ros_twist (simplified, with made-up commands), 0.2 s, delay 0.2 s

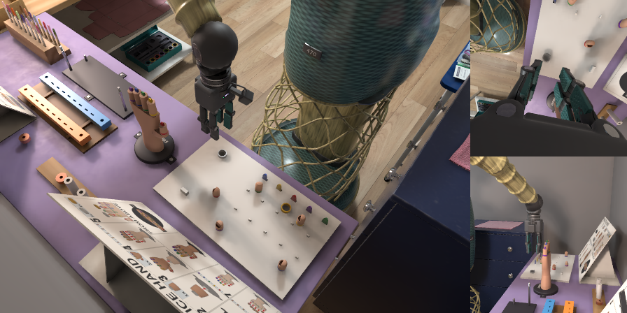R 556 -23 960, 0 0 -100, 100 2 0, 35. Camera 952 375 1628, -44 -37 -82, -67 74 2

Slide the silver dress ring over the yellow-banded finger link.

twist: {linear: {x: -0.009, y: 0.012, z: -0.142}, angular: {x: 0.00, y: 0.00, z: 0.00}}
gripper: {position: 0.035}
